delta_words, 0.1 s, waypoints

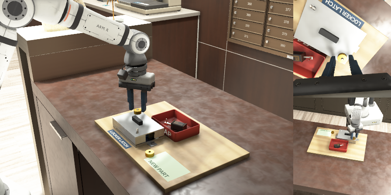R -40 484 1014, 0 100 -1, -93 0 37, 34. Camera 560, -1 40 91, 100 2 0

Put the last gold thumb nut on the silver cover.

R right 4 up 14 near 21 ccw 13
